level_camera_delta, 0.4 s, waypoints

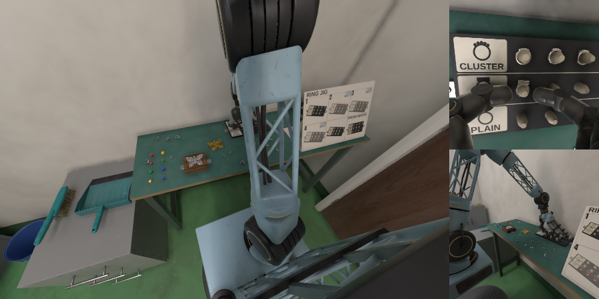R 107 604 698, 13 96 24, 95 -19 25, 26, tips 0 -28 157, 30 118 163, 0 22 160, -30 118 162. Camera 625, 0 77 64, 100 0 0

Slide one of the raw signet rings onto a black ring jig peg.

R501499500500500500499t500500501i500507494m500500500r500506495
